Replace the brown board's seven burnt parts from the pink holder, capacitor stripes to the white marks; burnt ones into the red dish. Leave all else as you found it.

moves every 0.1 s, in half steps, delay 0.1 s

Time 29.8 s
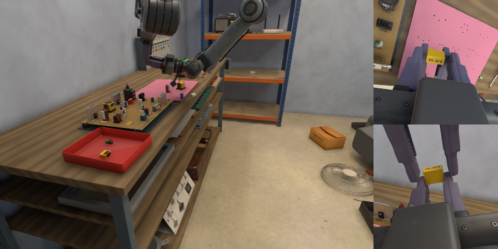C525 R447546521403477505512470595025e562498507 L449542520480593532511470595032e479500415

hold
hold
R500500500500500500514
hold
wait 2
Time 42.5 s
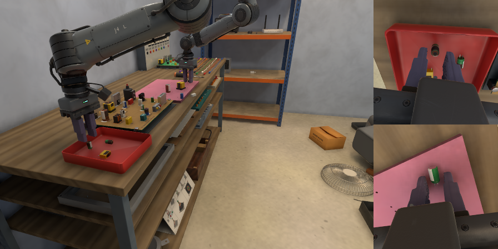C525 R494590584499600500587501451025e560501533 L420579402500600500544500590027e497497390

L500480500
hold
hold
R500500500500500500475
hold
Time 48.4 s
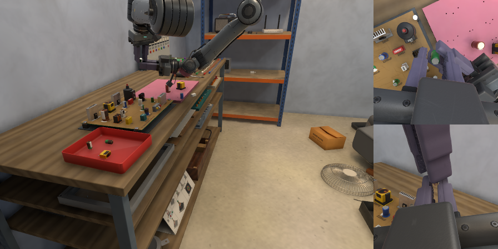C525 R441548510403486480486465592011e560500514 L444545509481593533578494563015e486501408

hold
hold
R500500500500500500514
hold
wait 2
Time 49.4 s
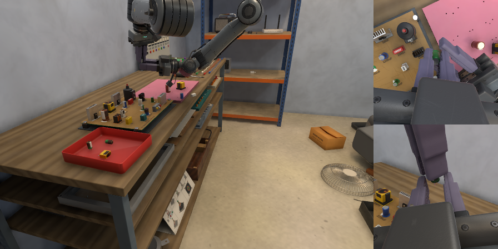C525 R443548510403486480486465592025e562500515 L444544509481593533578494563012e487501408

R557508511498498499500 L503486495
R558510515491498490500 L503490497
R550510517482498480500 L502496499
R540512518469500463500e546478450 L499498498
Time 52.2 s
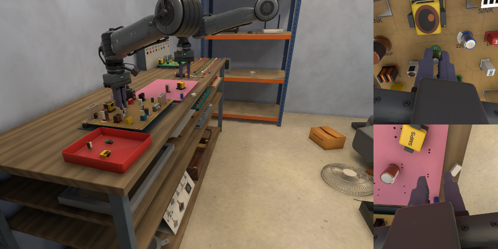C525 R491572537500600500600500500025e577497520 L428581466500600500553500584012e491501409

L502508499
L500508500
L498508501
L500506500
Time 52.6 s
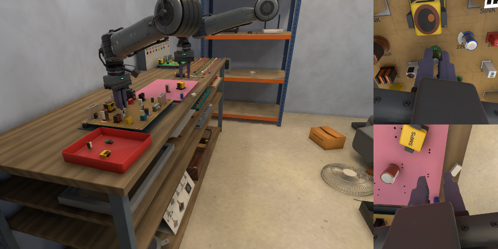C525 R491572537500600500600500500025e577497520 L428583466501600500553499585012e490501409

hold
hold
hold
L500502500
L500506500
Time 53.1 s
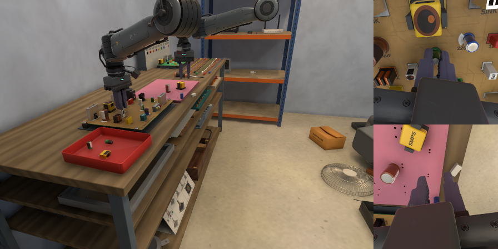C525 R491572537500600500600500500025e577497520 L428584466501600500553500585012e490501408

L500506500
L500506500500498500514
hold
hold
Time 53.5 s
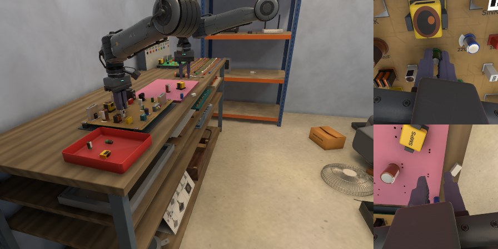C525 R491572537500600500600500500025e577497520 L428585466501600500552500585012e489501409

hold
hold
hold
R499500498500502500509 L500498500
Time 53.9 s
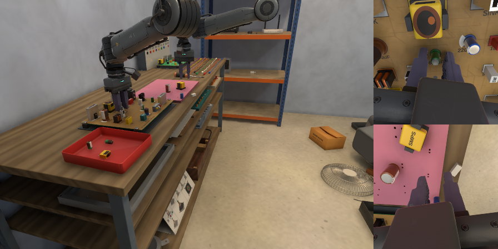C525 R491572537500600500600500500025e577497520 L428585466501600500552500585026e489501409

R503500495500510500500 L500492500
R509502489500522500500 L499482498
R517506481500544500500 L502466491500496500500
R525516470500562500500 L507454481500488500500
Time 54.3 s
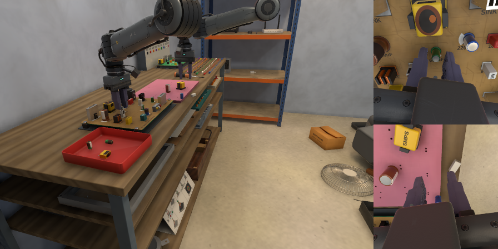C525 R493573535500600500598500481034e578496519 L428581465500600500551500586026e492501409

R528540465500570500500 L513462459500474500500
R528558467502568499500 L517480443498466501500
R522550475502550499500 L513502451498472501500
R513532486500530500500 L507514471500482500500
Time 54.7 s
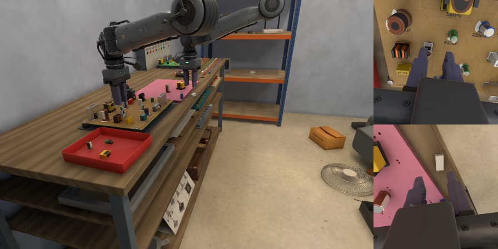C525 R499583528500600500578500437034e578495509 L432576455500600500532500595026e502500406

R503514497500514500500 L501512489
L501504498500498500500
L500500500
hold
R501500502500500500489 L500502500
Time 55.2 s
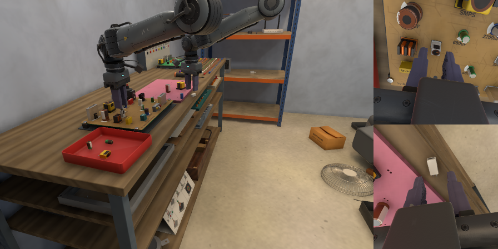C525 R499585527500600500574500433034e577494506 L432577454500600500529500596026e503500405

R507504510 L500508500
R513512517 L501514502
R512526513500498500500 L501526502
R504538505e490502493 L500536500
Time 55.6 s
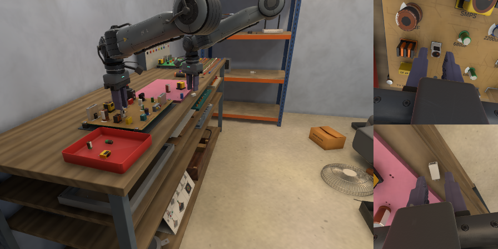C525 R501587530500600500574500433023e577494504 L432580454500600500529500596026e501500404

R499534498 L499530498e480500487
R500522500 L500520500e485498490
R500512500
hold
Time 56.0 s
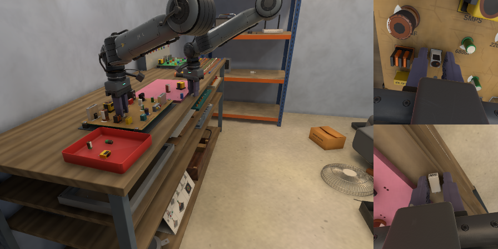C525 R501593530500600500574500433023e574495504 L432586454500600500529500596026e498500403

hold
R500498500501500502477 L500500500500500500475
hold
hold
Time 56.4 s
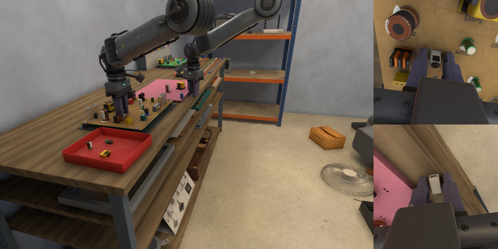C525 R501593530499600500574500433023e575494503 L432586454500600500529500596026e498500403

hold
hold
hold
hold
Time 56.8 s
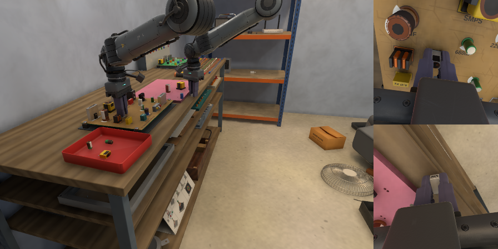C525 R501593530499600500574501433013e575494503 L432586454500600500529500596013e498500403

R500498500 L500494500
R500492500 L500488500
R500484500 L500480500
R500480500 L500472500
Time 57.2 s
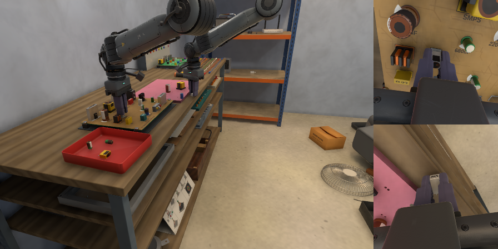C525 R501591530499600500574501433013e576494504 L432583454500600500529500596013e499500403

R500484500 L500476500
R500490500 L500484500
hold
hold
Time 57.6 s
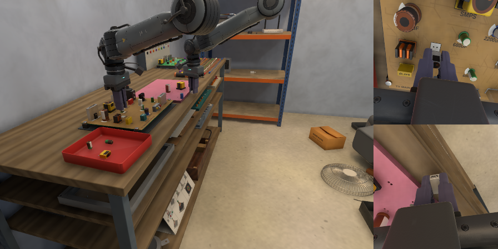C525 R501589530499600500574500433013e577494504 L432579454500600500529500596013e501500404

hold
R490496503 L503484481
R477492506 L506466455
R453494511499500498500 L511456420
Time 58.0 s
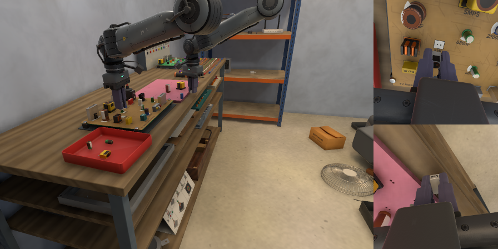C525 R498588531499600500574501433013e575495505 L433575449500600500529500596013e506500404

R436498516 L513456390
R441500512 L513482376
R460502507 L515514375
R482508503 L517548381
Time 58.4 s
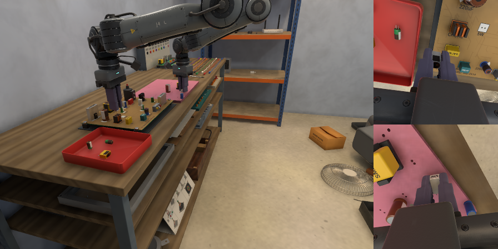C525 R487588533500600500574500433013e565498510 L436572424500600501529499596013e519497408

R494510502500500500513 L515572396
R500508500 L508568431
R500504500 L504552470
L500536494
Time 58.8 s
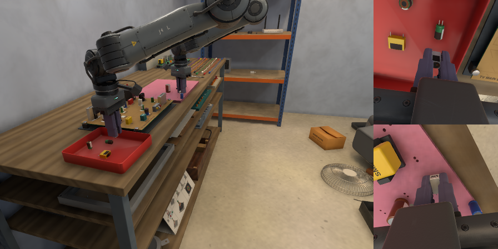C525 R486590533500600500574500433013e563499509 L439586408501600500529500596013e517495397

L500522500501500502515
hold
L500502500
hold
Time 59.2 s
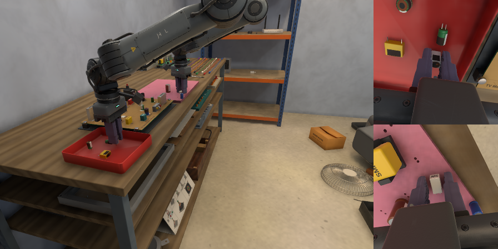C525 R486590533500600500574500433026e563498509 L439589408500600500529500596028e517495395

hold
hold
hold
hold
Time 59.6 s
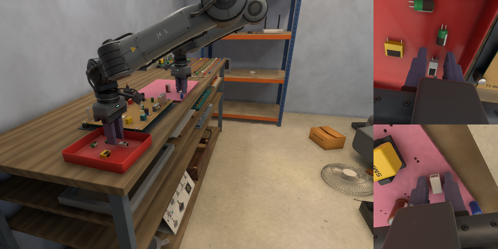C525 R486590533500600500574500433026e563498509 L438589408500600500529500596028e516495395

hold
R497500497
R494500493 L500494500
R489500491 L500468500
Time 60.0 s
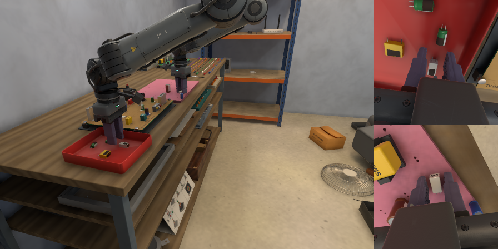C525 R486590532500600500574500433026e563499509 L438588408500600500529500596028e517495396

R489502489 L500442500
R490502488 L500444500
R493500491 L500460500
R496500495 L500480500
